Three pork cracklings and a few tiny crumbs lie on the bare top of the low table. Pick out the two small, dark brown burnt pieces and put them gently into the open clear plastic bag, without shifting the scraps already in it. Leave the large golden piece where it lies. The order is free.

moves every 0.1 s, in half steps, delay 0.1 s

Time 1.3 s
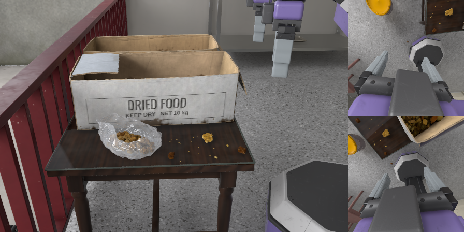C528 R566562494500600500527500596094e595481568 L556557408500600500527500596094e608447445

hold
R500504500 L500504500
R500516500e500518500 L500518500e500518500
R500536500e500536500 L500536500e500536500
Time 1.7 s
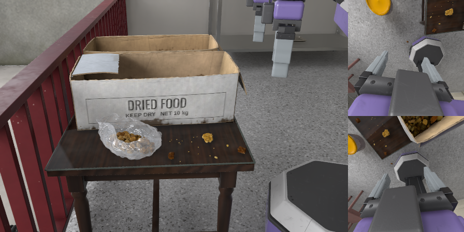C528 R566562494500600500527500596094e595481568 L556557408500600500527500596094e608447445

R500554500e500552500 L500554500e499552498
R500566500e497560499 L500566500e494556497
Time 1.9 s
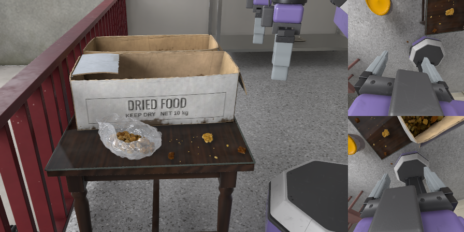C528 R566564494500600500527500596094e595483568 L556560408500600500527500596094e607449444

R500566500e497560499 L500566500e492556498
R500560500e497558499 L500560500e497556499
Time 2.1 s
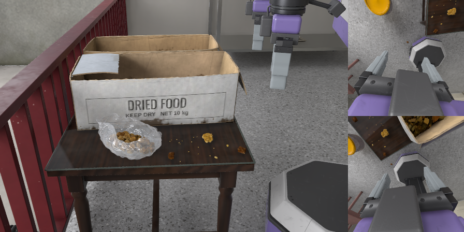C528 R566569494500600500527500596094e595488568 L556565408500600500527500596094e607453444

R500556500e500556500 L500556500e500556500
R500554500e500556500 L501554502e503556501
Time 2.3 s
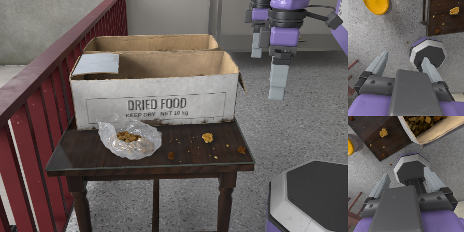C528 R566574494500600500527500596094e595493568 L556570408500600500527500596094e606458444

R500552500e501554502 L500550500e505556502
R500540500e504548503 L500540500e512552505
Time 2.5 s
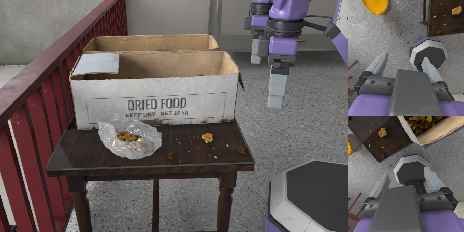C528 R566579494500600500527500596094e595497568 L556575408500600500527500596094e606462444

hold
hold
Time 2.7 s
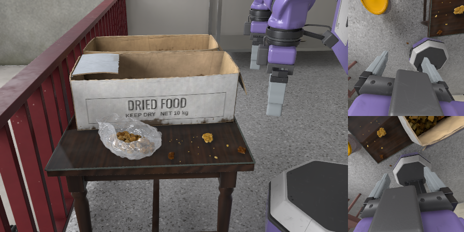C528 R566583494500600500527500596094e595502568 L556579408500600500527500596094e607467444

hold
hold
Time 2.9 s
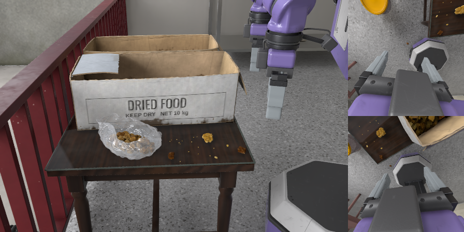C528 R566584494500600500527500596094e596503568 L556580408500600500527500596094e608469445

hold
R500502500 L486510512500498500460
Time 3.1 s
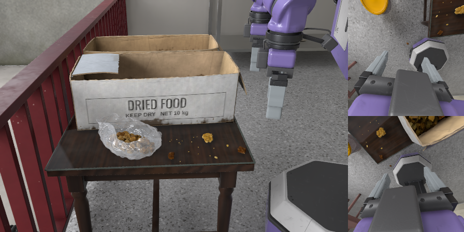C528 R566584494500600500527500596094e595503568 L556580408500600500527500596094e608469445

L470520525500496500460
L444534544500492500463
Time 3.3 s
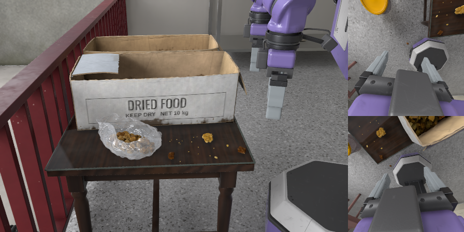C528 R566584494500600500527500596094e595503568 L556580408500600500527500596080e607469445

L422546558500490500500
L409556570500488500500e419530501
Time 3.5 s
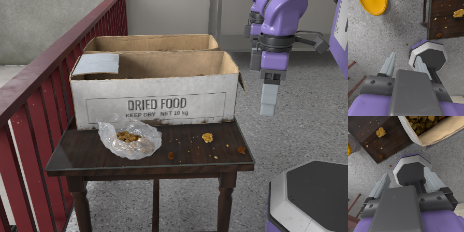C528 R566584494500600500527500596094e595503568 L553582411500600500525500597050e604470445

L401560577500488500500e413536504
L398560581501488502500e414540497
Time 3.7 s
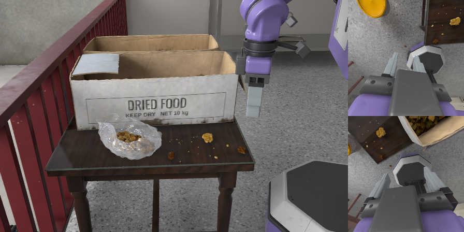C528 R566584494500600500527500596094e595503568 L545586417501600500522500598043e597473446

L398560581501488502500e413548504
L398562581501488502500e416552500
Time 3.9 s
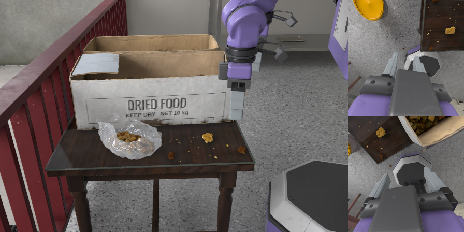C528 R566584494500600500527500596094e595503568 L537591423501600499519500598043e590476446

L398564581501488502500
L397566579501488502500
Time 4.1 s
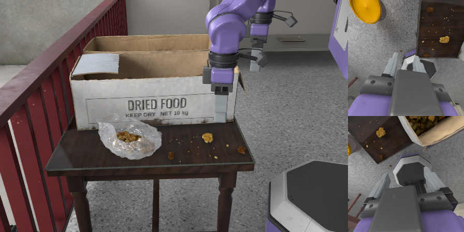C528 R566584494500600500527500596094e595503568 L529596429501600500515500599043e583480446

L399570578501488502500
L404576575501488502500
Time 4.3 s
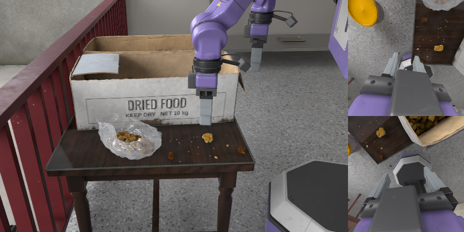C528 R566584494500600500527500596094e595503568 L521602436501600500512500599043e577485448

L410582572501488502500e431594515
L422588561501488502500e437596509
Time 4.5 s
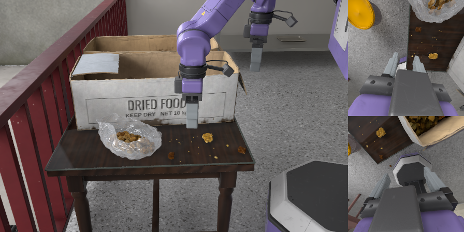C528 R566584494500600500527500596094e595503568 L513607442501600500508500600043e571493450

L436588549501488502500e448590505
L458576532499490503500
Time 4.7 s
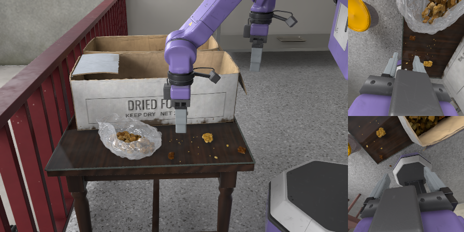C528 R566584494500600500527500596094e595503568 L506614447501600500505500600043e565501451

L476558518499490503500
L488534507
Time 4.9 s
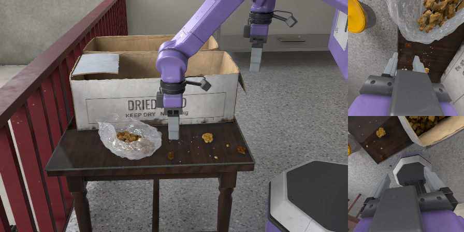C528 R566584494500600500527500596094e595503568 L502621450501600500502500600043e561508452

hold
L498506501
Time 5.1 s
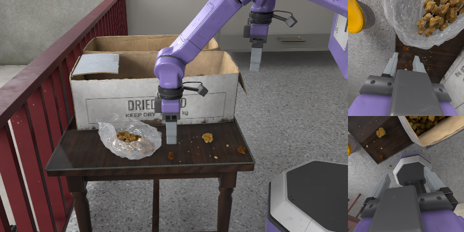C528 R566584494500600500527500596094e595503568 L500625451501600500499500600043e560511452

hold
hold
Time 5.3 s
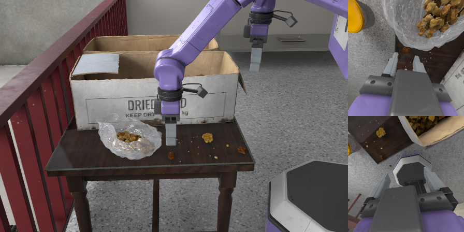C528 R566584494500600500527500596094e595503568 L500626451500600500499500600043e560512452

hold
L499512498501502502497
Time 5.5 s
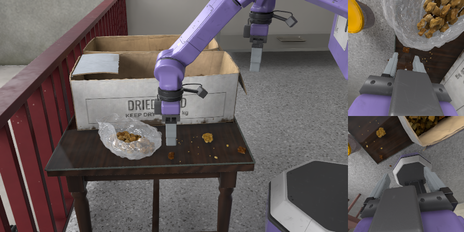C528 R566584494500600500527500596094e595503568 L500626451500600500499500600043e560512452

L497526499
L497544499500504500497
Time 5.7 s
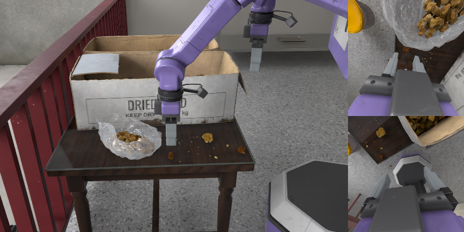C528 R566584494500600500527500596094e595503568 L500626451500600500499500600040e560512452

L498554501500504500500
L500554500
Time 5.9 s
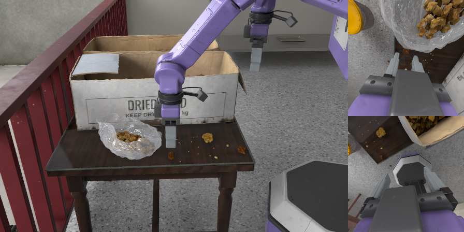C528 R566584494500600500527500596094e595503568 L500629451500600500500500600037e559514452

L500548500501504502500
L500536500
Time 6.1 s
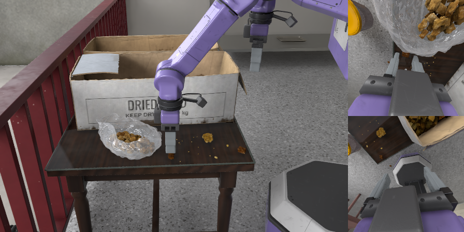C528 R566584494500600500527500596094e595503568 L500634451500600500501500600037e557518451

L500528500
hold
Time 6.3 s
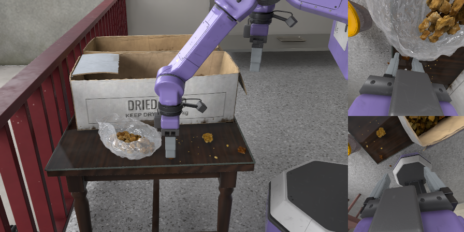C528 R566584494500600500527500596094e595503568 L500637451500600500502500600037e556520451

hold
L500502500
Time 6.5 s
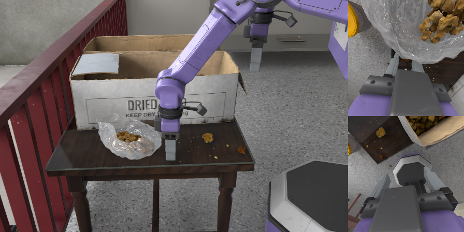C528 R566584494500600500527500596094e595503568 L500639451499600500502500600037e556522451

L500500500500500500497
hold
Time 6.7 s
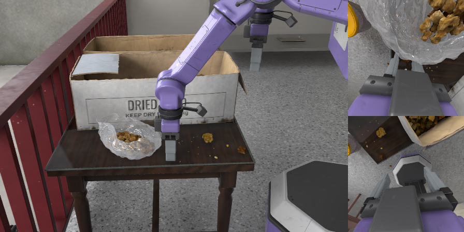C528 R566584494500600500527500596094e595503568 L500639451499600500502500600037e556522451

L500500500500500500497
L500500500500500500497
